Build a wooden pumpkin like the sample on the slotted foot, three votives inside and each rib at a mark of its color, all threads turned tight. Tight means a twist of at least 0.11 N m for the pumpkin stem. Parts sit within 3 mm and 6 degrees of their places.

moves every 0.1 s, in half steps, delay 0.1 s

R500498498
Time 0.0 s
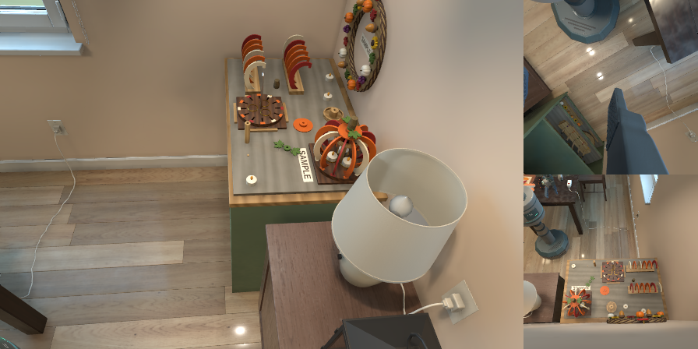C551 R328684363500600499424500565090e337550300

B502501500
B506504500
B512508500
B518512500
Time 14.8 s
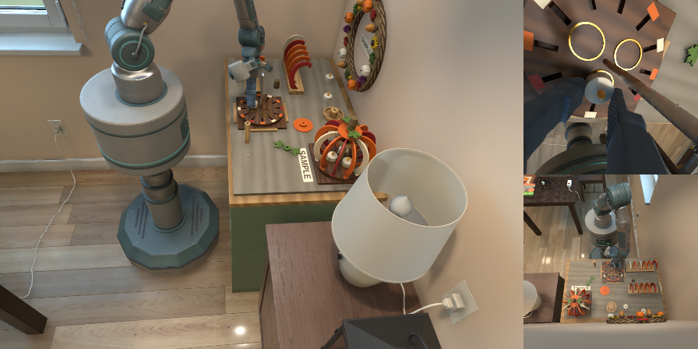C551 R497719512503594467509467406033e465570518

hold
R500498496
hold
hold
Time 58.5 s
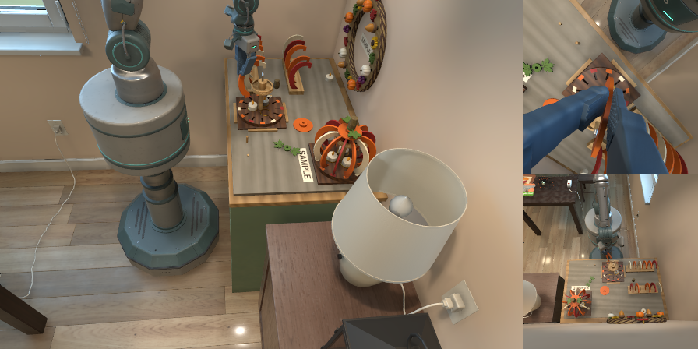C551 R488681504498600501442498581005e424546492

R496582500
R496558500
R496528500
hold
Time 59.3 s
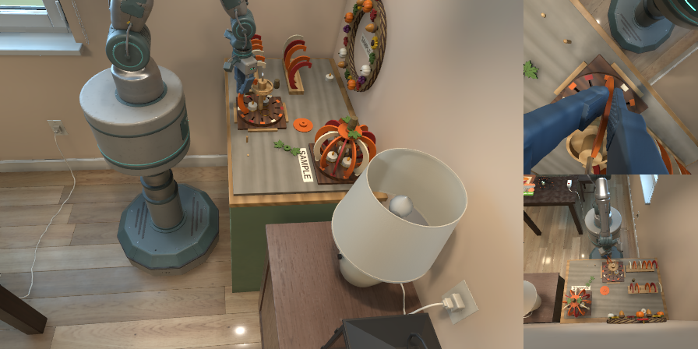C551 R488698504499600501442498581005e441551495

R500506500
R500508500
R498508500
R498508500
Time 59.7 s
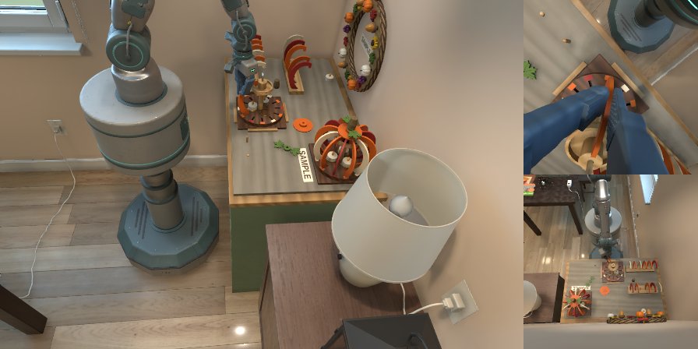C551 R488699504499600501442498581005e443552495

R498508500
R498508498
R498510498
R498510500
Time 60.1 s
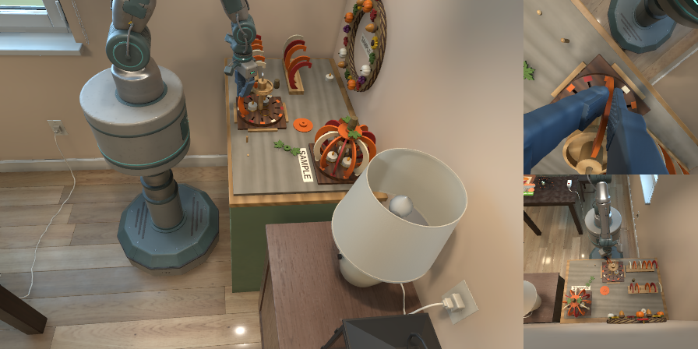C551 R488702504499600501442498581005e445553495

R498508500500502498500
hold
hold
hold
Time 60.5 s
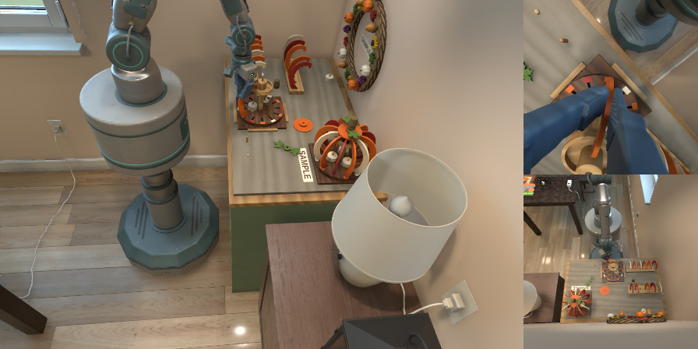C551 R488703504500600501442499582005e447554496

R498500500500500500510
R498500500500500500507
hold
R498498498
hold
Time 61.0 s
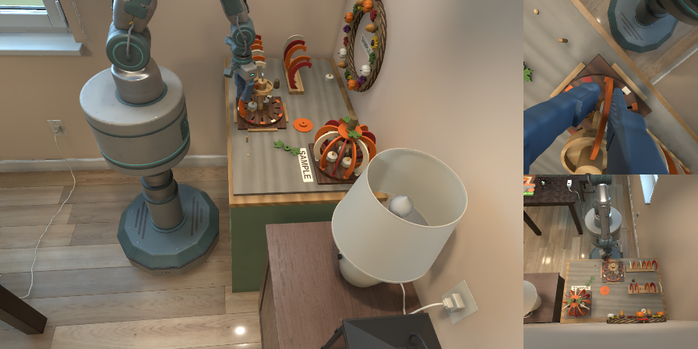C551 R488703504499600501442499582016e447554496

R496496500
R496490504
R496464502
R498434500
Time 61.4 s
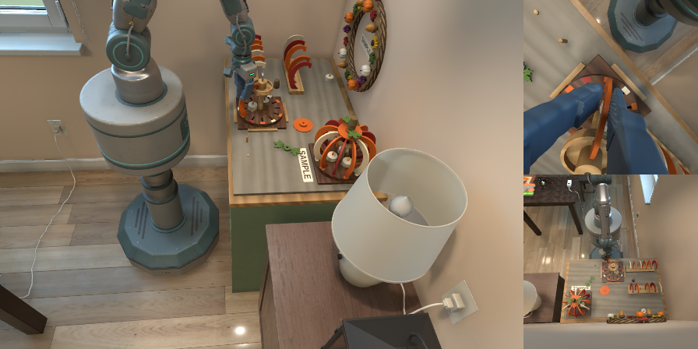C551 R488703505499600501442499582013e446554496

R498414498
R501414506
R519436532500506502500
R538462562500512502500
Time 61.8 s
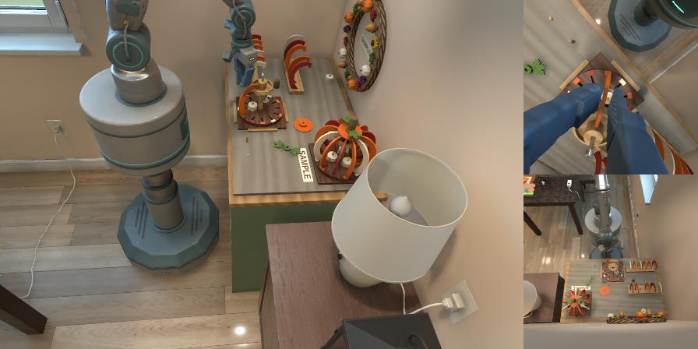C551 R488687505500600501442499582013e431548493

R555484591498516502500
R561496606498518502500
R561502610500518502500
R563506610502520502500
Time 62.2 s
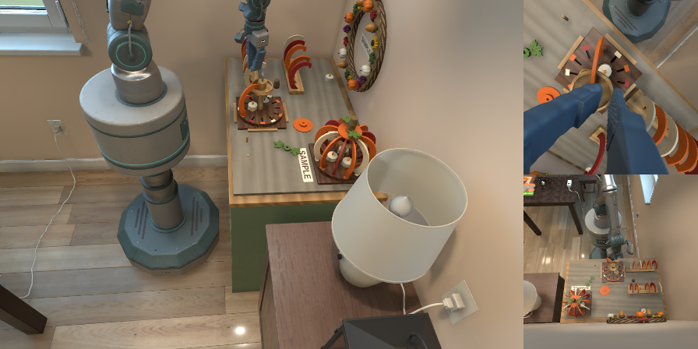C551 R499682523498600500452499588013e437550500

R563508610502520500500
R563512610502520500500
R563514610502520500500
R565516608502520500500
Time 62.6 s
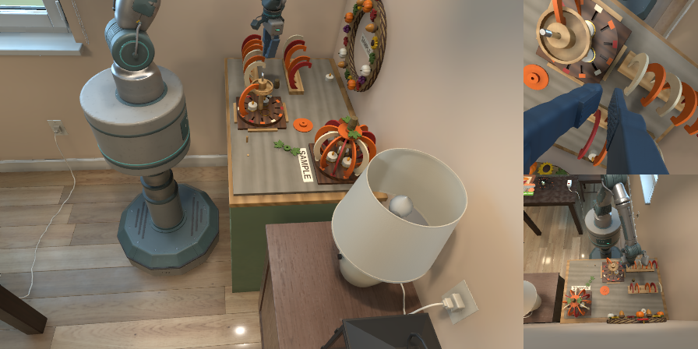C551 R512684547497600499465499594013e450559513

R565518608502520500500
R565520608502518500500
R563522604500518500500
R558524595500518500500
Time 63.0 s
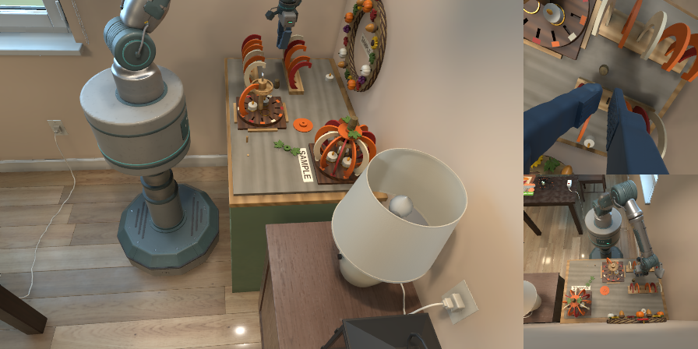C551 R527688570496600499479500598013e462572527

R544524574502514500500
R531522549502510500500
R514512523
hold
